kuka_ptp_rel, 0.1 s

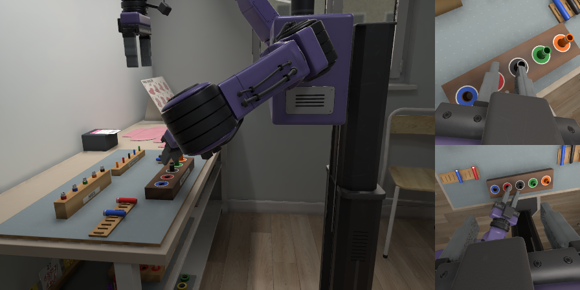R joints 148 -10 42 70 14 -96 73, 487 50 1177, 0 0 -100, 0 -100 0, 94. L joints 62 52 89 133 -134 -67 73, 423 41 899, 52 -42 -74, -63 -77 0, 26. Torso joints 776. Base. Camera 158 915 1183, 13 -96 -26, -99 -13 -3

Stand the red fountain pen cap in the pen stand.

R: PTP_REL {A1 -0.02, A2 0.05, A3 -0.02, A4 0.02, A5 -0.02, A6 0.02, A7 -0.05}
L: PTP_REL {A1 1.95, A2 -0.71, A3 0.20, A4 -1.86, A5 6.25, A6 -3.02, A7 0.20}
